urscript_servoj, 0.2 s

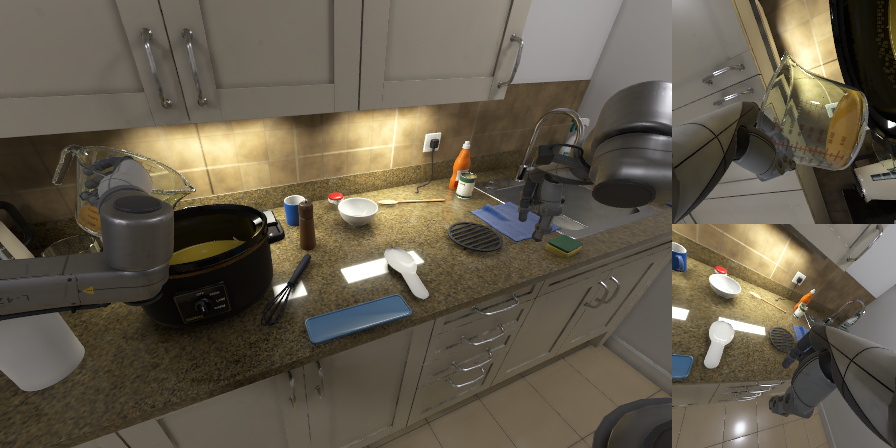R joints 76 128 -73 138 76 -65 71, 426 -551 1211, -1 1 -100, 83 -56 -1, 31, tips 13 18 134, 16 84 135, 6 47 80, -11 43 71. L joints 87 49 -88 114 1 -101 35, 727 179 1279, 58 80 -17, -80 52 -30, 2, tips 16 -38 135, 23 -52 131, 9 -60 137, -10 -73 133. Torso joints 777. Base. Camera 139 -36 1498, 78 -32 -53, -38 -92 0
servoj([1.3225, 2.2423, -1.2803, 2.4119, 1.3324, -1.1306, 1.2401]) # right
rq_move(178) # right
set_thumb([0.013, 0.018, 0.134]) # right
set_index([0.016, 0.084, 0.135]) # right
set_middle([0.006, 0.047, 0.080]) # right
set_ring([-0.011, 0.043, 0.071]) # right
servoj([1.5247, 0.8600, -1.5330, 1.9871, 0.0158, -1.7579, 0.6145]) # left
rq_move(251) # left
set_thumb([0.016, -0.038, 0.135]) # left
set_index([0.023, -0.052, 0.131]) # left
set_middle([0.009, -0.060, 0.137]) # left
set_ring([-0.010, -0.073, 0.133]) # left
set_torso([0.777])
set_base([0.000, 0.000, 0.0000])

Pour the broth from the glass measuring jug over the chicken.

servoj([1.3230, 2.2451, -1.2806, 2.4132, 1.3327, -1.1297, 1.2392]) # right
set_middle([0.007, 0.047, 0.079]) # right
servoj([1.4773, 0.8917, -1.4414, 2.0299, 0.0292, -1.7193, 0.7259]) # left
rq_move(255) # left
set_thumb([0.010, -0.079, 0.114]) # left
set_index([0.022, -0.047, 0.129]) # left
set_middle([0.005, -0.040, 0.126]) # left
set_ring([-0.011, -0.062, 0.129]) # left
set_base([0.000, 0.000, -0.0003])
